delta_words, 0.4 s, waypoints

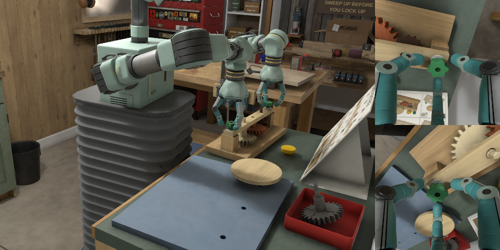R 165 436 1190, 0 100 0, 98 0 -19, 50, tips 0 -33 147, 28 16 147, -29 17 147. L 341 435 1445, 0 100 0, -10 0 99, 49, tips 0 33 146, 28 -17 146, -28 -16 147. Base. Camera 565, 1 35 94, 100 -4 0

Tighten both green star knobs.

R right 0 cw 1 close 24t500512500i489494500m511494500 L right 0 cw 1 close 21t500489500i491506500m510506500 B500500500
